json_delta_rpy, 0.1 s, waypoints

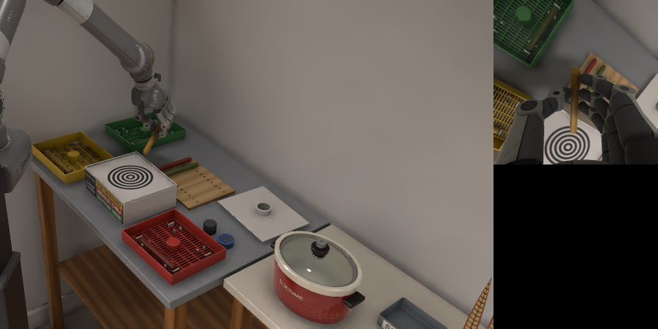R 515 -385 170, 24 -20 -95, -29 -95 13, 12, tips 0 -19 176, 30 15 179, 0 16 178, -30 16 178. Base. Camera -1216 -614 1085, 86 -4 -51, 1 -99 10

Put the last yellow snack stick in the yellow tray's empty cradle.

{"arm": {"position": {"x": 22.1, "y": 91.1, "z": -6.5}, "rotation": {"roll": -1.7, "pitch": 1.9, "yaw": 16.7}, "grip": 0.00, "thumb": {"thumb_x": 0.0, "thumb_y": 6.5, "thumb_z": -2.2}, "index": {"index_x": 0.0, "index_y": -4.4, "index_z": -1.3}, "middle": {"middle_x": 0.0, "middle_y": -2.7, "middle_z": -1.1}, "ring": {"ring_x": 0.0, "ring_y": -3.2, "ring_z": -0.9}}, "base": {"forward": 1.3, "left": 0.0, "turn_left": 0.0}}
